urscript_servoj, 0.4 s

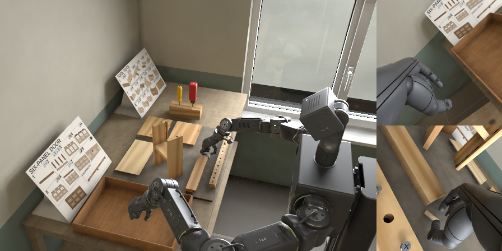R joints 36 56 -45 50 104 -46 -59, 536 -497 841, 0 0 -100, 90 44 0, 9, tips 15 24 90, 15 55 91, 5 36 62, -8 34 56, -18 33 50. L joints 91 46 -88 95 62 -69 53, 617 201 1103, -1 1 -100, -100 0 1, 14, tips 13 -21 104, 13 -58 106, 5 -36 63, -9 -34 56, -18 -33 50. Torso joints 806. Base. Camera 222 1004 2134, 22 -78 -58, -96 -29 2
servoj([0.6332, 0.9828, -0.7907, 0.8650, 1.8223, -0.7976, -1.0294]) # right
rq_move(227) # right
set_thumb([0.015, 0.024, 0.090]) # right
set_index([0.015, 0.055, 0.091]) # right
set_middle([0.005, 0.036, 0.062]) # right
set_ring([-0.008, 0.034, 0.056]) # right
set_little([-0.018, 0.033, 0.050]) # right
servoj([1.5801, 0.8083, -1.5355, 1.6539, 1.0748, -1.2009, 0.9294]) # left
rq_move(211) # left
set_thumb([0.013, -0.021, 0.104]) # left
set_index([0.013, -0.058, 0.106]) # left
set_middle([0.005, -0.036, 0.063]) # left
set_ring([-0.009, -0.034, 0.056]) # left
set_little([-0.018, -0.033, 0.050]) # left
set_torso([0.806])
set_base([0.000, 0.000, 0.0000])

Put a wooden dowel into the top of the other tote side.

servoj([0.6338, 0.9562, -0.7838, 0.8219, 1.8263, -0.7962, -1.0638]) # right
rq_move(228) # right
rq_move(212) # left
set_ring([-0.009, -0.034, 0.055]) # left
